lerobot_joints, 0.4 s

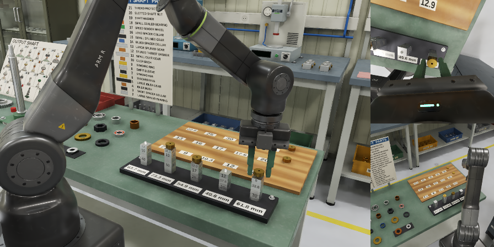R joints 36 38 88 0 55 -55, 418 -341 84, 0 1 -100, 32 -95 -1, 32. Torso joints 381. Base. Camera -263 -513 468, 81 45 -37, 50 -87 2
{"j1.pos": 36.1, "j2.pos": 38.1, "j3.pos": 87.5, "j4.pos": 0.4, "j5.pos": 54.5, "j6.pos": -55.1, "grip.pos": 29, "t1.pos": 380.7, "forward.pos": 0.0, "left.pos": 0.0, "turn_left.pos": 0.0}

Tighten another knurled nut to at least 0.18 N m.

{"j1.pos": 36.0, "j2.pos": 38.0, "j3.pos": 87.7, "j4.pos": 0.0, "j5.pos": 54.5, "j6.pos": -107.8, "grip.pos": 29, "t1.pos": 380.7, "forward.pos": 0.0, "left.pos": 0.0, "turn_left.pos": 0.0}
